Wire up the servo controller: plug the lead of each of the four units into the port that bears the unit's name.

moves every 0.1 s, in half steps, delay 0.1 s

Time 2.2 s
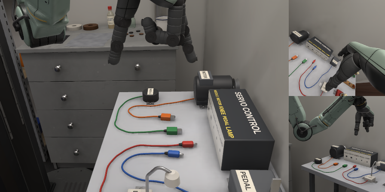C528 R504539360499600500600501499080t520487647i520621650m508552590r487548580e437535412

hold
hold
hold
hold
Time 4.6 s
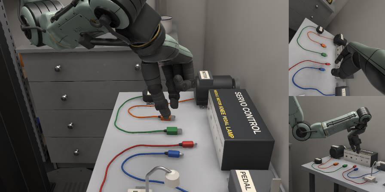C528 R513575375518597487543504590006t520536648i522570649m508552589r487548579e439536417

R508540516499466489500t500504499i500499499
R510540515499466489500t499495502i498512503m500500502r500500502
R507540514501466488500
R506538513500468487500
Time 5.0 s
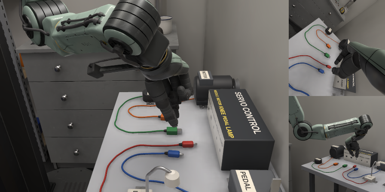C528 R515584379530595493518501598007t519537648i521574650m508553590r487548580e441536416

R506536513500472487500
R505528511502478490500
R504518507501484493500
R502508504500492496500
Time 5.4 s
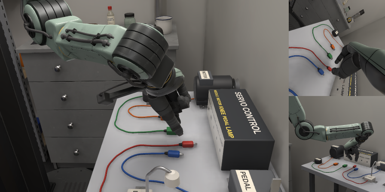C528 R517591381538592500501500600008t519536649i521575650m508553590r487548580e442535415

hold
hold
R510516502
R521532503501498502500
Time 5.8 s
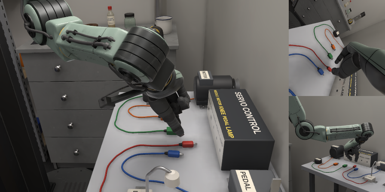C528 R517592382539592500500500600008t519536649i521575650m508553590r487548580e443535415

R523540502
R519540502
R510536502
R503528501
